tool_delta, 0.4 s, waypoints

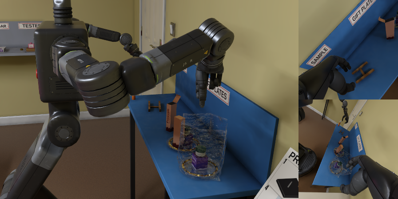R 159 306 882, 0 100 0, 12 0 99, 56, tips 15 11 125, 24 82 125, 6 82 126, -10 40 66, -22 39 59. L -20 463 1711, 1 100 0, -100 1 7, 42, tips 15 -18 124, 24 -75 125, 6 -75 126, -10 -41 66, -21 -39 60. Base. Camera 648, 0 33 94, 100 -1 0

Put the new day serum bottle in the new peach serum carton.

R500500500500500500499t500500500i500500500m500500500r500500500l500500500 L386574508496477467499t500500500i500500500m500500500r500500500l501500499 B500500500
